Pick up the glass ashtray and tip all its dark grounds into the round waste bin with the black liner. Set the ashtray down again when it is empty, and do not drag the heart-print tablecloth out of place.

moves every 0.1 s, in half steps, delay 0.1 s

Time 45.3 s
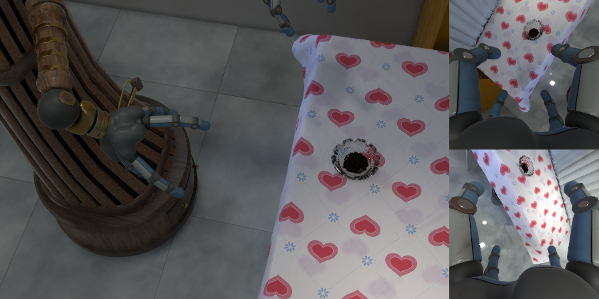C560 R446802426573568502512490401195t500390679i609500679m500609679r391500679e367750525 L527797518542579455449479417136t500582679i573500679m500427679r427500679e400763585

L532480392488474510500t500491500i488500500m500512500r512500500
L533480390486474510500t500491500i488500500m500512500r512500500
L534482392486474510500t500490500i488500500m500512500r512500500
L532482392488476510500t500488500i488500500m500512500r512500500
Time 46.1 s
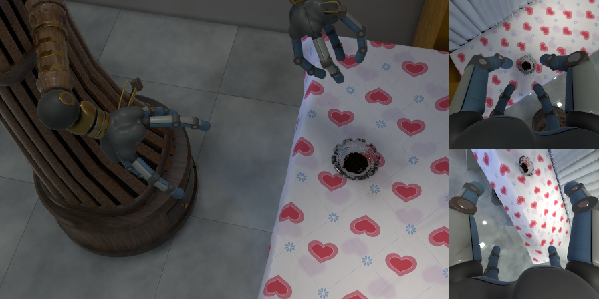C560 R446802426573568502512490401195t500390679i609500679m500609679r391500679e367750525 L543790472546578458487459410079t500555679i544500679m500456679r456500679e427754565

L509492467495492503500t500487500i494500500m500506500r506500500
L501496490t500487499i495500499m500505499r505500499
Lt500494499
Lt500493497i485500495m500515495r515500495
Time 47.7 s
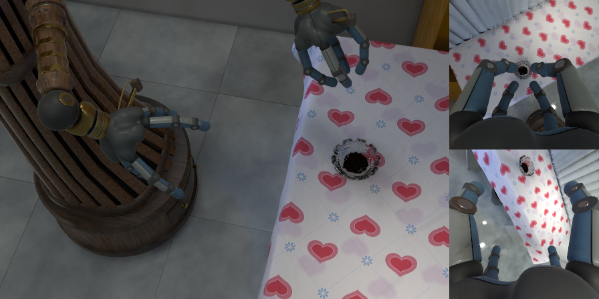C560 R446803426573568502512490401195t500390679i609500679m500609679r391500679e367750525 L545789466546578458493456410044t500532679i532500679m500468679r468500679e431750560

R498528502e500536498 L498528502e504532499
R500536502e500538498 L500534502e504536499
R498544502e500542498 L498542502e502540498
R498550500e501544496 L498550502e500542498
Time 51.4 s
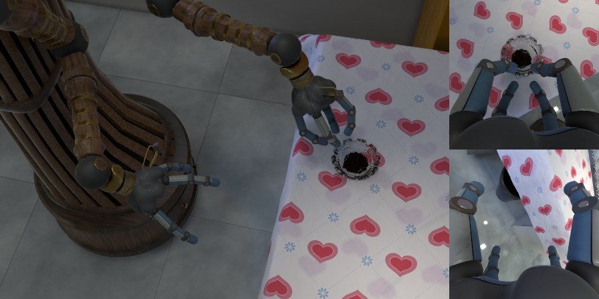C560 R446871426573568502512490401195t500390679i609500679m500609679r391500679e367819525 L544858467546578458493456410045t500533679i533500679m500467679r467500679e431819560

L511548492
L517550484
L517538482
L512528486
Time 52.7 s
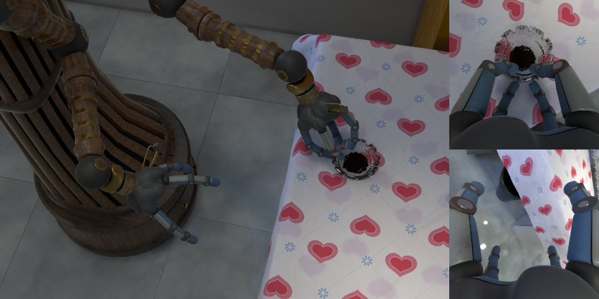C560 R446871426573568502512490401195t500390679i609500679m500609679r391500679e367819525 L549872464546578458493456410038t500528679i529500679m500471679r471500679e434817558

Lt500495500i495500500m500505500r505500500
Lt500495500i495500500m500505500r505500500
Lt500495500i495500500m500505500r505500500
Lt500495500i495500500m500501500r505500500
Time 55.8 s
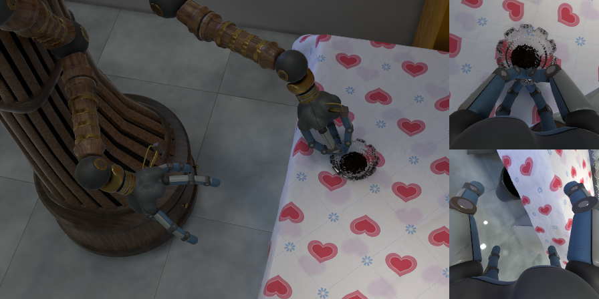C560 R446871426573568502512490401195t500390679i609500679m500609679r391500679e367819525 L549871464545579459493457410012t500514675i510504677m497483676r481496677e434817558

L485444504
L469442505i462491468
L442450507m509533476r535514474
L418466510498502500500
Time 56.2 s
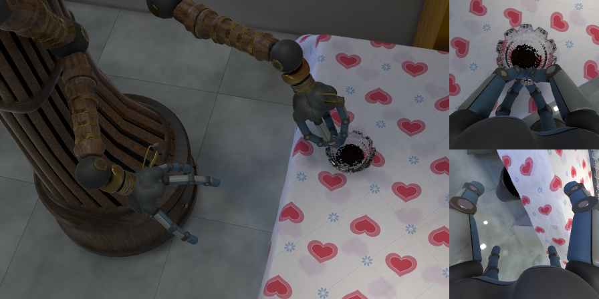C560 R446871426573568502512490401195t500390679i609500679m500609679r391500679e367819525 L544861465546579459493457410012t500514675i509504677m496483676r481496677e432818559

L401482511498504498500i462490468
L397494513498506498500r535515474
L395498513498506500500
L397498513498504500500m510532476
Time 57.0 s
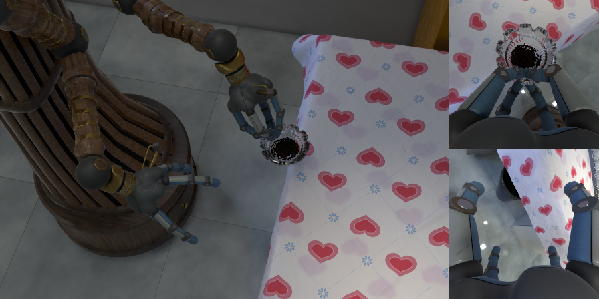C560 R446871426573568502512490401195t500390679i609500679m500609679r391500679e367819525 L503858470543578455487456411012t500514675i509504677m496483676r481496677e404830574

L409498511i462488467
L424498509498502498500
L440498507r534518474
L457498504498502500500t500478484m512532476
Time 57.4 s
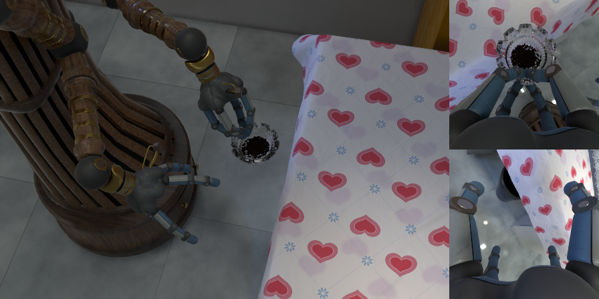C560 R446871426573568502512490401195t500390679i609500679m500609679r391500679e367819525 L482858472542578455485457411012t500514675i509504677m496483676r481497677e392832582

L479498503
Li462487467r534519474
L500496502
Lr534520474
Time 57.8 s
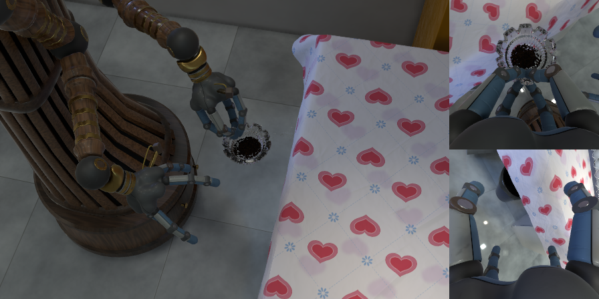C560 R446871426573568502512490401195t500390679i609500679m500609679r391500679e367819525 L478858472542578454485456411012t500514675i509504677m497483676r481497677e389832585

hold
Lt499478485m513531477
L498498502
L498500502
Li462486467m514531477r534521475
hold
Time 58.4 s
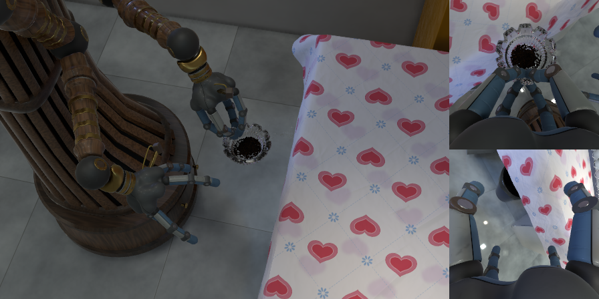C560 R446871426573568502512490401195t500390679i609500679m500609679r391500679e367819525 L478858472541579454485456411012t500514675i509504677m497483676r481497677e389832585

hold
hold
R498504500e500508498 L498500502e500506500
R498510500e500514498 L498508502e500514500
R498516502e500520500 L498516502e500520500
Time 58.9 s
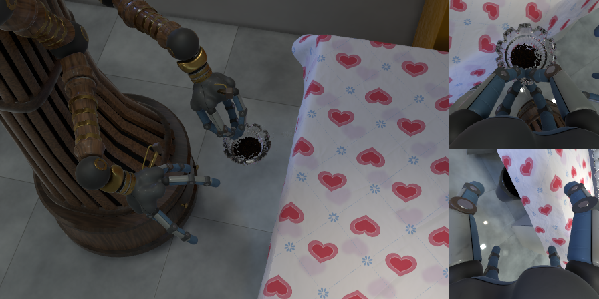C560 R446871426573568502512490401195t500390679i609500679m500609679r391500679e367819525 L478859472541579454485456411012t500514675i509504677m497483676r481497677e389833585

R500522502e500524500 L498520500e500524500
R500530502e500532500 L498526500t499478484i462485467m515531477r533522475e500532500
R498536502e500538498 L498532502e498538500
R498540502e500542498 L498538502e498540500
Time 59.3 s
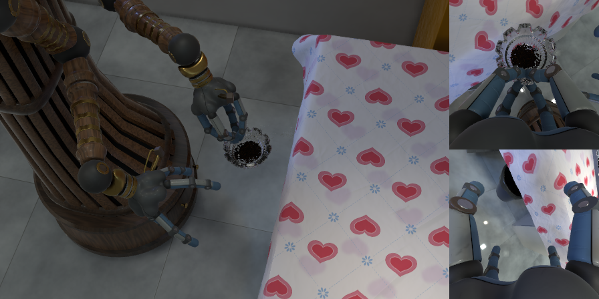C560 R446877426573568502512490401195t500390679i609500679m500609679r391500679e367825525 L478864472542579454485456411012t500514675i509504677m497483676r481497677e389838585

R498544500e498542498 L500542502e498540502
R498548500e498542498 L498546502e497540504
R498544502e500540500 L498542502t499477484i462484467m516531477e498540502
R498540502e500540500 L498538502e498540502
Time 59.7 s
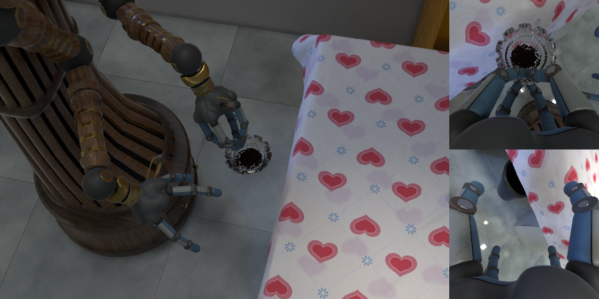C560 R446887426573568502512490401195t500390679i609500679m500609679r391500679e367834525 L478875472541579454485456411012t500514675i509504677m497483676r481497677e389847585

R498538500e500540498 L499536504e498540502
R500538500e500540498 L496536501e498540502
R500536502e500540500 L498532502e500540500
R498538502e500540500 L498534502e500540500
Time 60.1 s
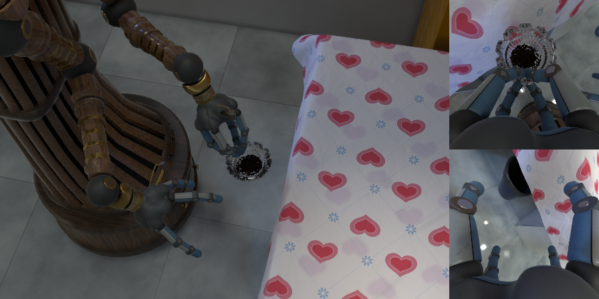C560 R446896426573568502512490401195t500390679i609500679m500609679r391500679e367843525 L478884472542579454485456411012t500514675i509504677m497483676r481497677e389856585

R498540502e500540500 L498536502t499477483m517531477e500540500
R498538500e500540498 L498536502e500540500
R500536500e500540498 L498534502e500540500
R500538500e500540500 L500536502e498540500
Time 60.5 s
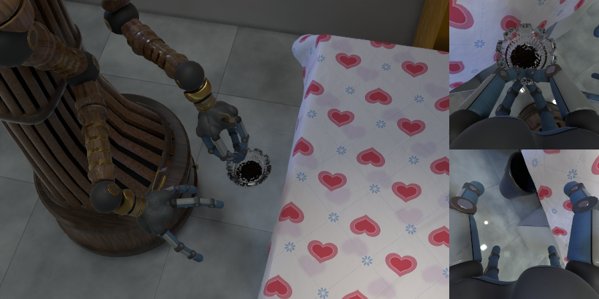C560 R446905426573568502512490401195t500390679i609500679m500609679r391500679e367852525 L478893472541579454485456411012t500514675i509504677m497483676r481497677e389865585

R498538502e500540500 L500536502e498540500
R498538502e500540500 L498534502t499477483i462483467m518531477r532522476e500540500
R500536502e500540500 L496534499e500540500
R500540500e500540498 L498538500e498540500
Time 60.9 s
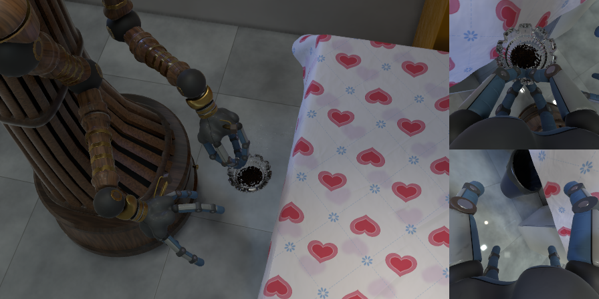C560 R446914426573568502512490401195t500390679i609500679m500609679r391500679e367861525 L478902472541579454485456411012t500514675i509504677m497483676r481497677e389874585

R498540500e500540498 L500538502e498540502
R498538502e500540500 L500536502e500540502
R498536502e500540500 L498534502e500540502
R500536500e500540500 L498534502e498540500
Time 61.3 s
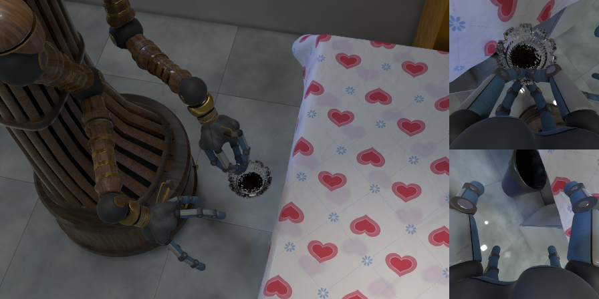C560 R446923426573568502512490401195t500390679i609500679m500609679r391500679e367870525 L478911472542579454485456411012t500514675i509504677m497483676r481497677e389883585

R500536500e500540498 L498534502e498540500
R498540502e500540500 L498536502t499477483i462482467m519531477e498540502
R498540502e500540500 L498536502t499477482e500540502
R500538500e500540498 L500534502t499476482e500540500
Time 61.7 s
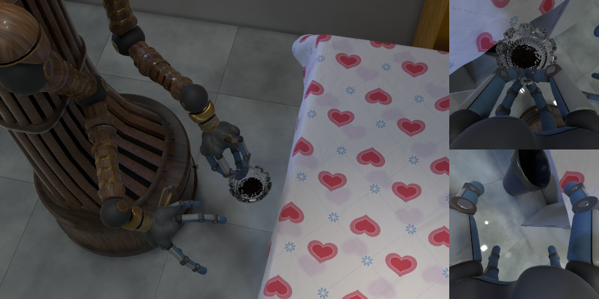C560 R446931426573568502512490401195t500390679i609500679m500609679r391500679e367878525 L478918472541579454485456411012t500514675i509504677m497483676r481497677e389892585

R500538500e500540498 L498536500t499477482m519531476e498540500
R498538500e500540500 L500536502t499477483e500540500
R498538502e500540500 L498536502e500540502
R500538502e500540500 L498536502e498540502
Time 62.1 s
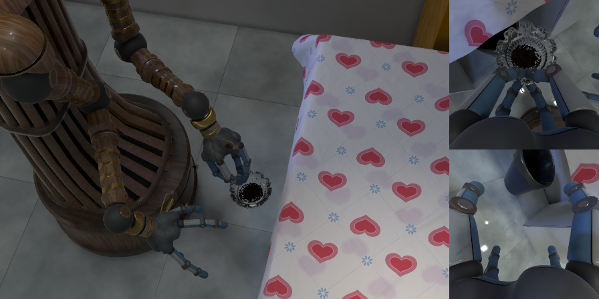C560 R446940426573568502512490401195t500390679i609500679m500609679r391500679e367887525 L478927472541579454485456411012t500514675i509504677m497482676r481497677e389901585

R500538500e500540500 L500536502e498540500
R498538500e500540498 L500534502e500540500
R498536500e500540500 L498534500t499476482i462481466e500540500
R500538502e500540500 L498536500e498540500
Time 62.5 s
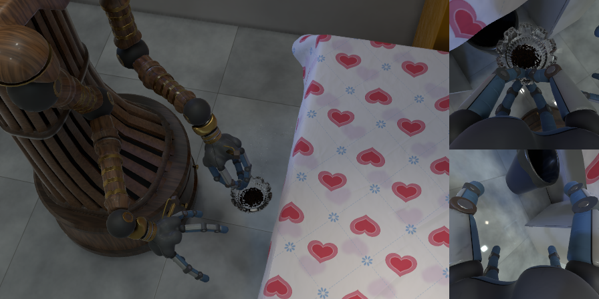C560 R446950426573568502512490401195t500390679i609500679m500609679r391500679e367896525 L478937472541579454485456411012t500514675i509504677m497482676r481497677e389910585

R500540502e498540500 L500538502e498540502
R500538500e500540500 L498536502e498540502
R498536500e500540498 L498534502e498540502
R498538500e500540500 L498534502e500540500
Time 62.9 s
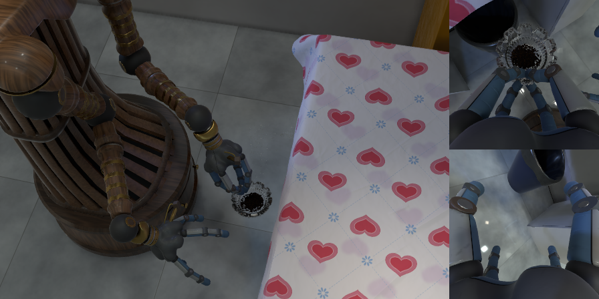C560 R446958426573568502512490401195t500390679i609500679m500609679r391500679e367905525 L478946472541579454485456411012t500514675i509504677m497482676r481497677e389918585

R500538500e500540500 L498534502e500540500
R500534502e500540500 L498530500e500540500
R498528502e500540500 L500526500e502540498
R498520500e500532500 L500520502t499476482i463480466e500532498
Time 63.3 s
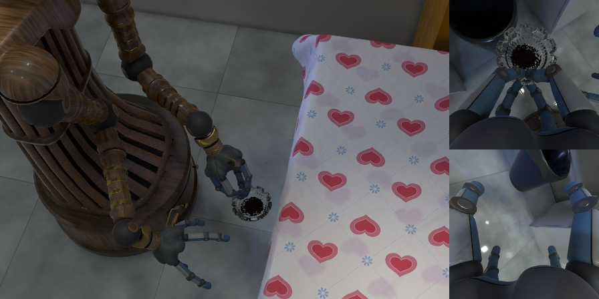C560 R446966426573568502512490401195t500390679i609500679m500609679r391500679e367914525 L478954472541579454485456411012t500514675i509504677m497482676r481497677e389927585

R500514500e500520498 L498512502e498520500
R500510500e500510498 L498506502e498508502
hold
hold
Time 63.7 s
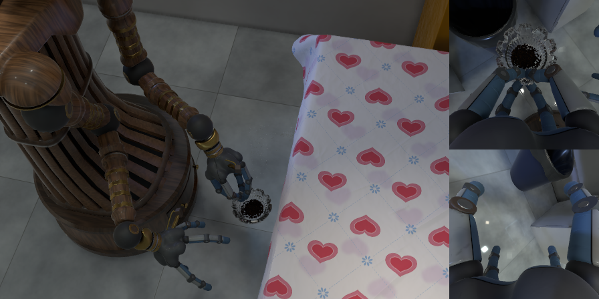C560 R446970426573568502512490401195t500390679i609500679m500609679r391500679e367919525 L478958472541579454485456411012t500514675i509503677m497482676r481497677e389932584

L500500500496500497500
L506514499495506491500
L515530496494512483500
L533536493495516477500
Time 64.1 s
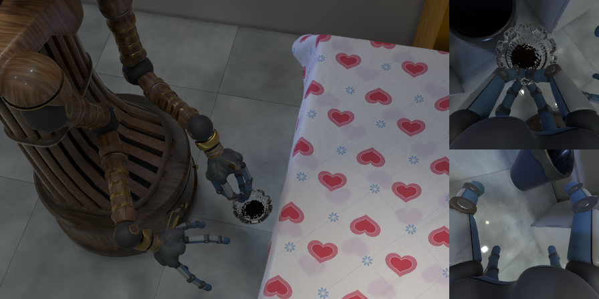C560 R446971426573568502512490401195t500390679i609500679m500609679r391500679e367919525 L479960472543577452482456412012t500514675i509503677m497482676r481497677e388932585

L552534492496516473500
L570528490499516469500
L578524490501516466500
L582518490505514464500t499476482i463479467m518532475
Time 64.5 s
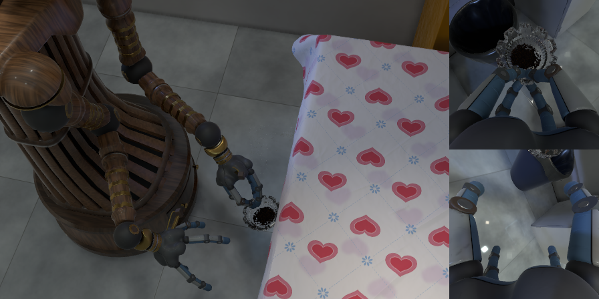C560 R446971426573568502512490401195t500390679i609500679m500609679r391500679e367919525 L490968469550568446464460416012t500514675i509504677m497482676r481497677e388932586

L584512490507510465500
L586506491509508465500
L586506493513504466500
L588502493515500466500
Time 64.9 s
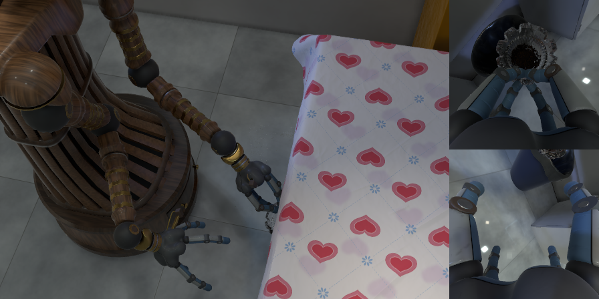C560 R446971426573568502512490401195t500390679i609500679m500609679r391500679e367919525 L507971467560559445450474417012t500514675i509504677m497482676r481497677e395932581

L586498491517498466500
L587494489519496466500
L585492486519494468500
L585488485517492470500
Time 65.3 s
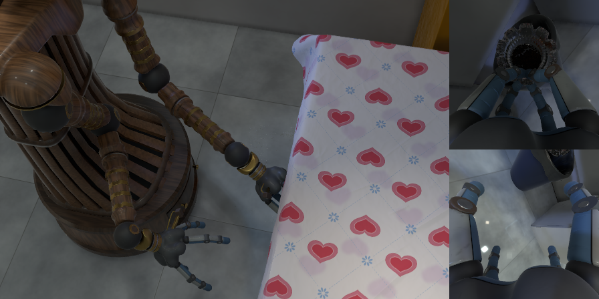C560 R446971426573568502512490401195t500390679i609500679m500609679r391500679e367919525 L529972465575548454446502416012t500514675i509504677m498482676r481497677e405930573

L585486485516492472500
L586486481518494476500
L584488480517496480500
L574488481515500482500
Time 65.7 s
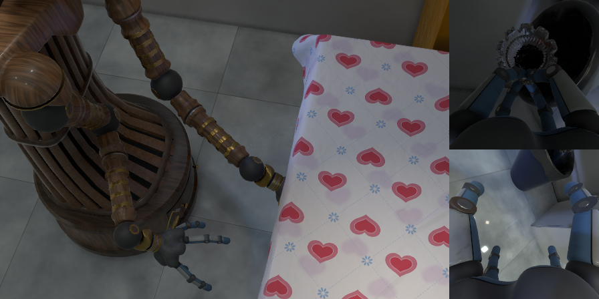C560 R446971426573568502512490401195t500390679i609500679m500609679r391500679e367919525 L549971462585538464453525415012t500514675i509504677m498482676r481497677e418924561

R500498502 L559488485515504482500
L529484492519508479500
L503480496524510475500
L488480498526510474500
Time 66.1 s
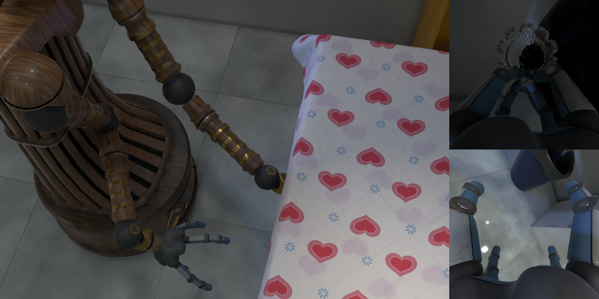C560 R446971426573568502512490401195t500390679i609500679m500609679r391500679e367919525 L562969459589530467456543421012t500514675i509504677m498482676r481497677e428918553

L488480500527508472500
L486482500528508472500
L484482498528506474500
L481482495528506474500
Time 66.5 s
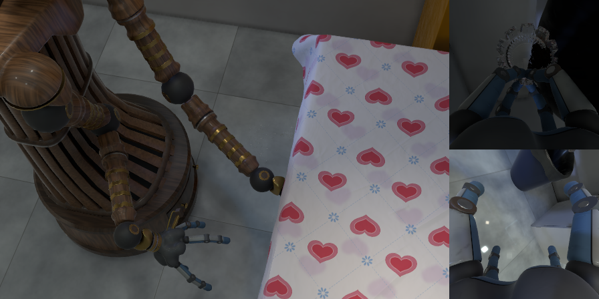C560 R446971426573568502512490401195t500390679i609500679m500609679r391500679e367919525 L559966458592521466461564434011t500514675i510504677m498483676r481497677e427919555

L478482497528506474500
L476484498528504474500
L474486496526504474500
L474490496528502474500
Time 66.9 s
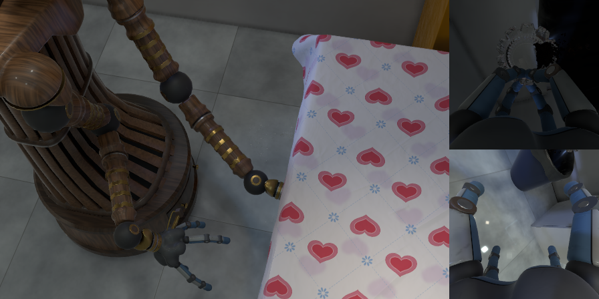C560 R446971426573568502512490401195t500390679i609500679m500609679r391500679e367919525 L555962457593510466474586456011t500514675i510504677m498483676r481497677e425920556

L474490496528500474500
L474490496528500474500
L472490496528500474500
L472492496530500474500
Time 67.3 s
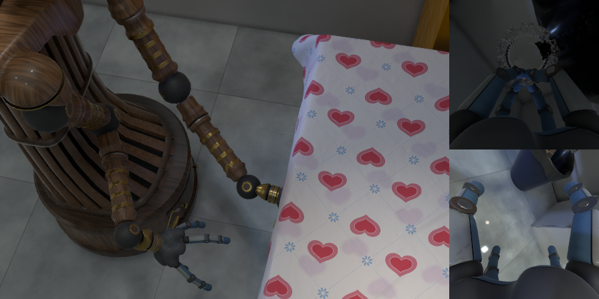C560 R446971426573568502512490401195t500390679i609500679m500609679r391500679e367919525 L549960456594500466492597478011t500514675i510504677m498483676r481497677e424921556

L475494494530498474500
L477494494528496474500t499475481m517532476r531522477
L475496494528496474500
L476498496530496476500
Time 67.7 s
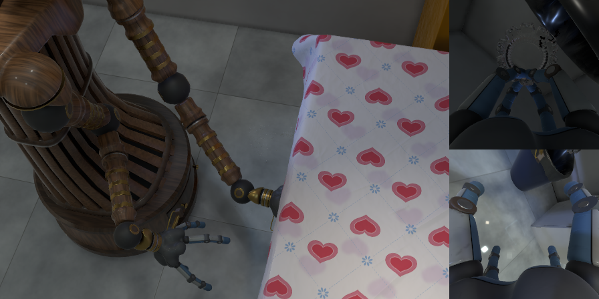C560 R446971426573568502512490401195t500390679i609500679m500609679r391500679e367919525 L544959455594492466508600499011t500514675i510504677m498483676r481497677e423921555

L478500497530496476500
L482500497526494478500
L486498498519494483500
L492496499510498489500
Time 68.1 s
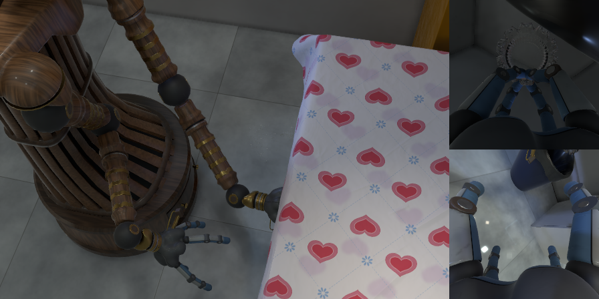C560 R446971426573568502512490401195t500390679i609500679m500609679r391500679e367919525 L539960454592483466527593525011t500514675i510504677m498482677r481497677e424920553

hold
hold
hold
hold
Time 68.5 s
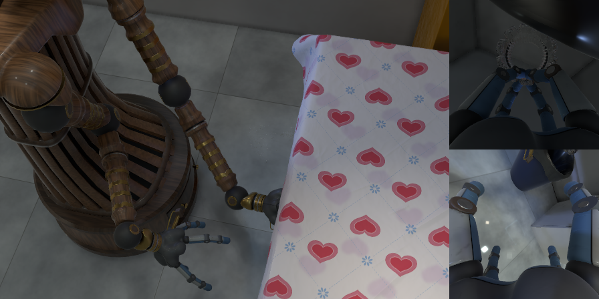C560 R446971426573568502512490401195t500390679i609500679m500609679r391500679e367919525 L538960453592480466530590530011t500514675i510504677m498482677r481497677e424919551

L500496500500500498500
L498494502498500500500
L493492507489502506500
L490494513482506511500
L487492516475508517500
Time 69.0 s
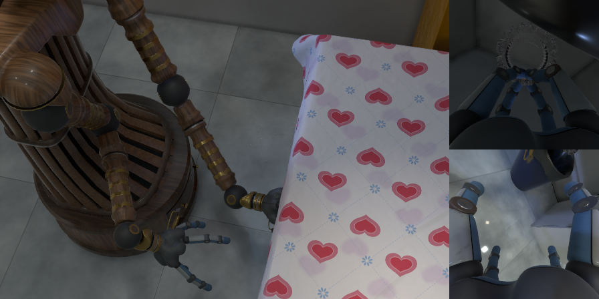C560 R446971426573568502512490401195t500390679i609500679m500609679r391500679e367919525 L537960454592483466527593525011t500514675i510504677m498482677r481497677e423920553

L485492518471508520500
L481492521466510523500
L478494527462510527500
L471496530459510530500
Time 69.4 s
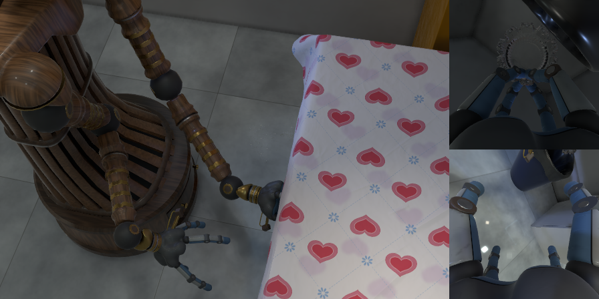C560 R446971426573568502512490401195t500390679i609500679m500609679r391500679e367919525 L533959458592491462510599502011t500514675i510504677m498482677r481497677e416925563

L465496531459508532500
L450496537459508532500
L435492543461510531500
L416484548468510526500
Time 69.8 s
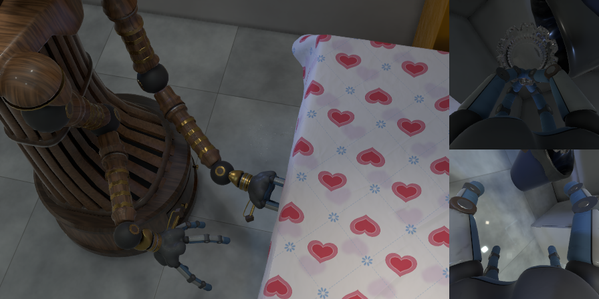C560 R446971426573568502512490401195t500390679i609500679m500609679r391500679e367919525 L524960465590503457484595472011t500514675i510504677m498483677r481497677e403930574

L403470550475510520500
L398464549481510517500
L406456545484510514500e413496566
L428448534484508514500e437492557
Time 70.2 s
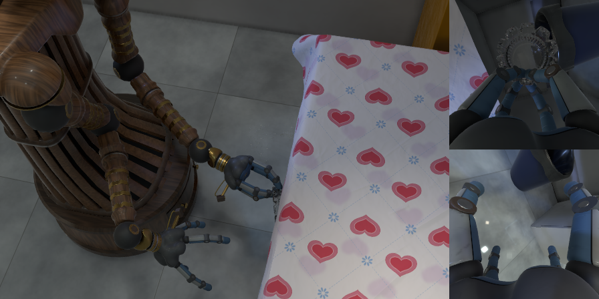C560 R446971426573568502512490401195t500390679i609500679m500609679r391500679e367919525 L502955476585511449465584459011t500513675i510504677m498483677r481497677e380932590

L445440526483508516500
L460438522483506518500
L480438513483502520500
L495436505480502523500
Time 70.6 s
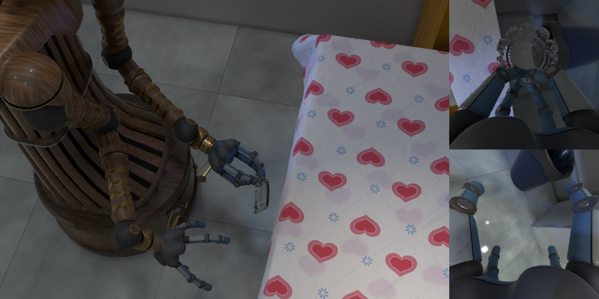C560 R446971426573568502512490401195t500390679i609500679m500609679r391500679e367919525 L491943481581516443451573452011t500513675i510504677m498483677r481497677e369930602

L501436504478502525500
L506432501473500530500
L513428496468500538500
L513428492465498541500
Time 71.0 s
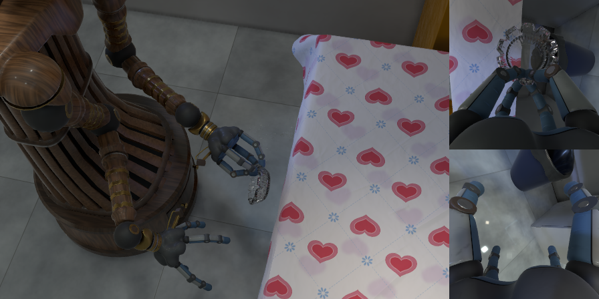C560 R446971426573568502512490401195t500390679i609500679m500609679r391500679e367919525 L491929482576524439437550441011t500513675i510504677m498483677r481497677e372931604

L510430489465496541500
L506432489465496541500
L500434488465494541500
L492436487469492542500
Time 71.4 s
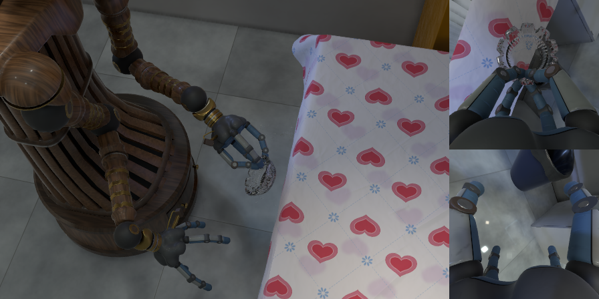C560 R446971426573568502512490401195t500390679i609500679m500609679r391500679e367919525 L493916480569531435429516432011t500513675i510504677m498482677r481497677e379932597

L486434486473492544500
L479428489479490547500
L473424492485488548500
L470416496491486547500
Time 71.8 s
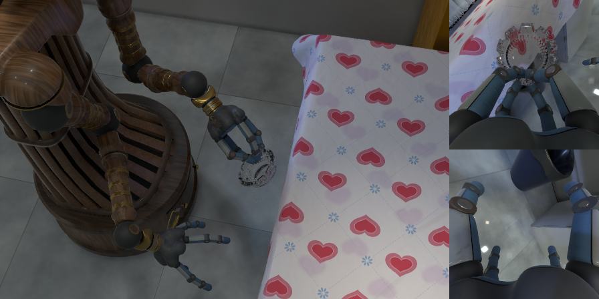C560 R446971426573568502512490401195t500390679i609500679m500609679r391500679e367919525 L490903477562541433435478427011t500513675i510504677m498482677r481497677e388933587

L472408496493486544500
L484406496496486538500
L499410496501486531500e602456388
L507416495502486527500
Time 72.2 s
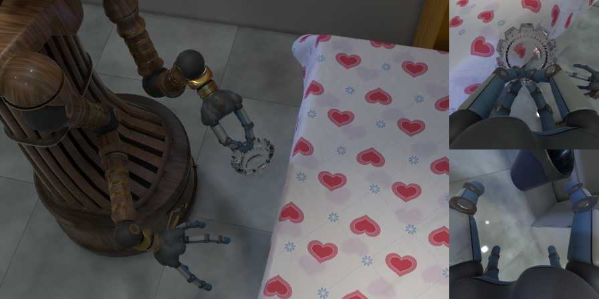C560 R446971426573568502512490401195t500390679i609500679m500609679r391500679e367919525 L485882476552558437457455422011t500513675i510504677m498482677r481497677e408928568

L509442495502490516500
L508472499501496506500
L506488499500498502500
L506488499498498502500
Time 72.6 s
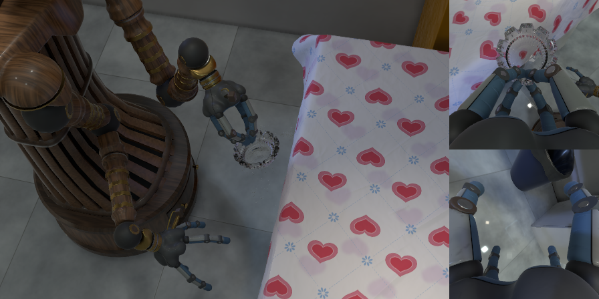C560 R446971426573568502512490401195t500390679i609500679m500609679r391500679e367919525 L486873475548565441467452419011t500513675i510504677m498482677r481497677e422920552

L506488501498498502500
L506488501500498502500
L506488501
L506488499498498500500t500475480i464479468r530523478
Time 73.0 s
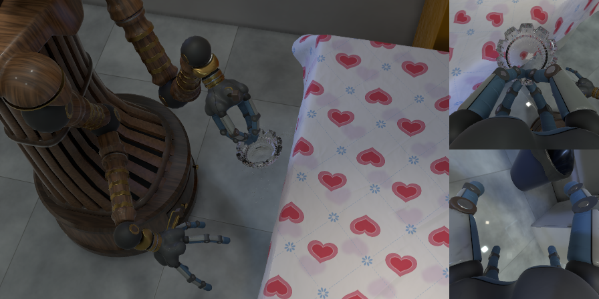C560 R446971426573568502512490401195t500390679i609500679m500609679r391500679e367919525 L488871475548566442469451418011t500513675i510504677m498482677r481497677e425918550

L504488501498498502500
L504488501500498502500
L506490501
L506488501500498500500
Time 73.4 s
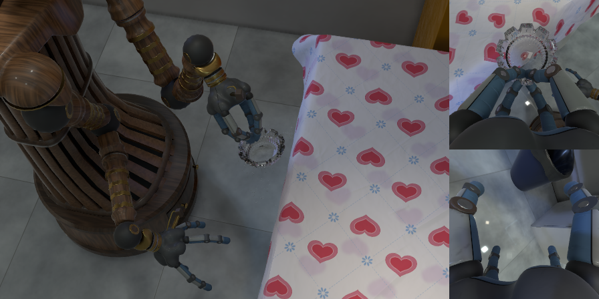C560 R446971426573568502512490401195t500390679i609500679m500609679r391500679e367919525 L489870475547568443471451418011t500513675i510504677m498482677r481497677e427916547

L504488501500498502500
L504484499498498502500e521488497
L505478495496498499500e544486517
L505476495496498499500e565482536
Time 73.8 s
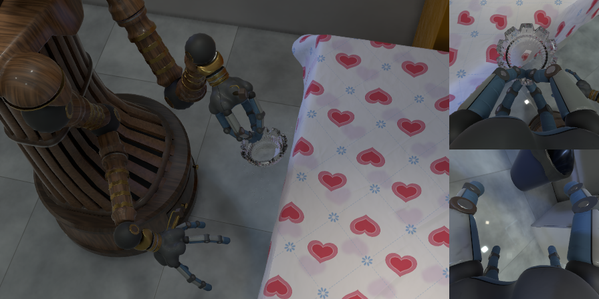C560 R446971426573568502512490401195t500390679i609500679m500609679r391500679e367919525 L491868474547569444473451417011t500513675i510504677m498482677r481497677e430914546

L506486499e571478551
L505498505500500502500e568480557
L505500507501500504500e558480547
L504492503499500504500e548478533
